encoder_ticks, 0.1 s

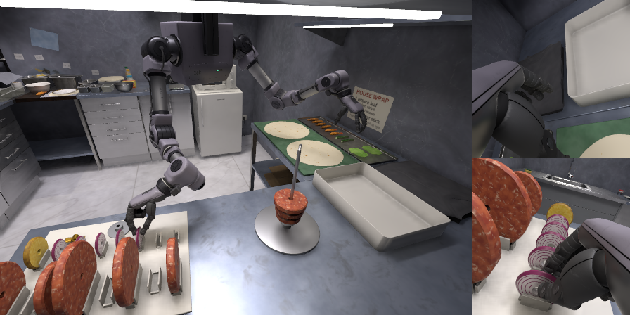R joints 15 12 72 -43 -92 124, 469 -524 61, 25 -39 -89, -51 -83 22, 5, tips 15 36 125, 21 57 126, 5 56 126, -11 40 66, -27 38 59. L joints 28 27 95 26 -86 2, 592 424 207, 0 0 -100, -100 0 0, 96, tips 15 12 123, 26 -105 124, 5 -106 125, -16 -106 122, -40 -102 103. Torso joints 573. Base. Camera 1020 -592 590, -67 55 -50, 63 78 1
2216,2184,2872,1556,1005,3460,5,15,36,125,21,57,126,5,56,126,-11,40,66,-27,38,59,2364,2350,3133,2347,1075,2076,96,15,12,123,26,-105,124,5,-106,125,-16,-106,122,-40,-102,103,573,0,0,2048

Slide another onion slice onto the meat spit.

2216,2184,2872,1556,1005,3460,0,16,42,123,21,54,124,5,52,124,-11,40,65,-27,38,59,2364,2350,3134,2347,1075,2076,96,15,12,123,26,-105,124,5,-106,125,-16,-106,122,-40,-102,103,573,0,0,2048
